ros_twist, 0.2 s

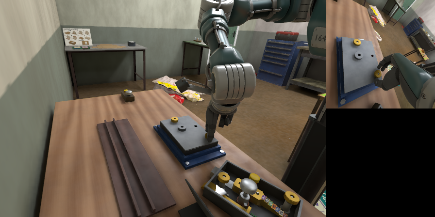R 439 43 63, 0 0 -100, -44 -90 0, 32, tips 15 23 124, 23 70 125, 6 70 125, -10 40 66, -22 39 59. Base. Camera 667 450 361, -17 -88 -45, -98 17 4

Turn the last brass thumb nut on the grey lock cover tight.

twist: {linear: {x: -0.001, y: -0.002, z: -0.001}, angular: {x: -0.02, y: 0.02, z: 0.10}}
gripper: {position: 0.032}
thumb: {thumb_x: 0.000, thumb_y: 0.000, thumb_z: 0.000}
index: {index_x: 0.000, index_y: 0.000, index_z: 0.000}
middle: {middle_x: 0.000, middle_y: 0.000, middle_z: 0.000}
ring: {ring_x: 0.000, ring_y: 0.000, ring_z: 0.000}
little: {little_x: 0.000, little_y: 0.000, little_z: 0.000}
cmd_vel: {linear: {x: 0.000, y: 0.000}, angular: {z: 0.00}}
